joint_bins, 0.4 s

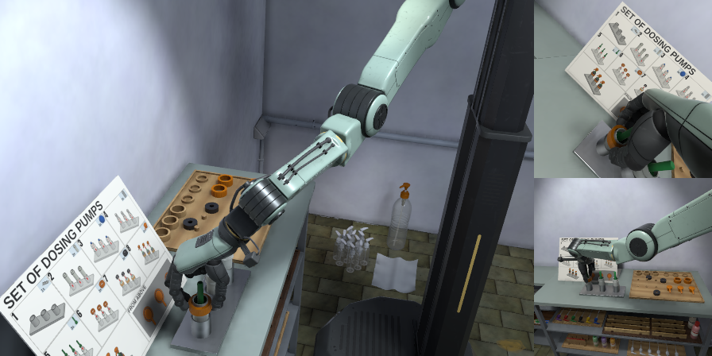R joints -61 50 33 -33 -65 64, 520 621 100, -1 -1 -100, 99 11 -1, 43, tips 19 22 149, 31 83 150, 7 84 150, -14 52 68. Torso joints 742. Camera 267 1446 883, 13 -86 -50, -98 -17 4

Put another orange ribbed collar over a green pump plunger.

132 108 199 137 86 100 152 128 121 128 128 139 127 129 139 128 128 126 136 128
